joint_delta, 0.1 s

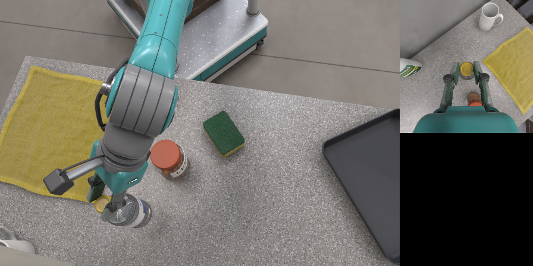R joints 39 77 36 -28 -83 42, 959 -663 1134, 6 -64 -76, -100 -9 0, 30. Camera 1139 -523 1664, -31 11 -94, 59 80 -11

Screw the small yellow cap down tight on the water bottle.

R500500499500501500514
